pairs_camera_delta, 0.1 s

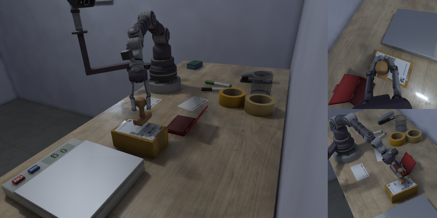R -65 -13 634, 12 97 -22, -99 10 -8, 29. Camera 413, -6 -89 -46

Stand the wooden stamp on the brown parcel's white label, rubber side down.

position x=-11 y=+9 z=-6 rotation rx=-0.2 ry=+0.1 rz=+0.1 grip=-8
